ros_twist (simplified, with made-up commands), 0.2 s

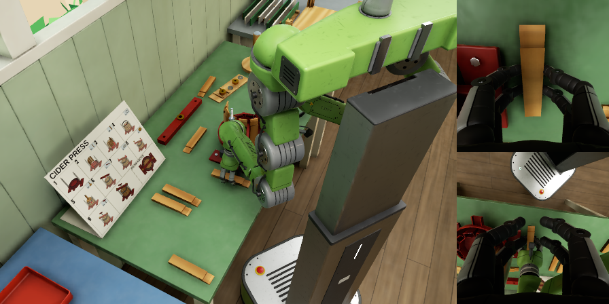R 203 63 228, 0 2 -100, -72 70 1, 21, tips 18 -18 147, 18 19 147, -18 19 147, -18 -19 146. L 337 180 15, 0 0 -100, -62 79 0, 27, tips 18 21 146, 18 -22 146, -18 -21 146, -18 22 146. Base. Camera -535 647 1228, 60 -31 -73, -46 -89 0

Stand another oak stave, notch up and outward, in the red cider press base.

right_twist: {linear: {x: 0.005, y: -0.005, z: 0.004}, angular: {x: 0.00, y: 0.01, z: 0.04}}
right_gripper: {position: 0.021}
right_thumb: {thumb_x: 0.000, thumb_y: 0.000, thumb_z: 0.000}
right_index: {index_x: 0.000, index_y: 0.000, index_z: 0.000}
right_middle: {middle_x: 0.000, middle_y: 0.000, middle_z: 0.000}
right_ring: {ring_x: 0.000, ring_y: 0.000, ring_z: 0.000}
left_twist: {linear: {x: 0.002, y: 0.001, z: 0.007}, angular: {x: 0.00, y: 0.00, z: 0.00}}
left_gripper: {position: 0.012}
left_thumb: {thumb_x: 0.000, thumb_y: 0.000, thumb_z: 0.000}
left_index: {index_x: 0.000, index_y: 0.000, index_z: 0.000}
left_middle: {middle_x: 0.000, middle_y: 0.000, middle_z: 0.000}
left_ring: {ring_x: 0.000, ring_y: 0.000, ring_z: 0.000}
cmd_vel: {linear: {x: 0.000, y: 0.000}, angular: {z: 0.00}}
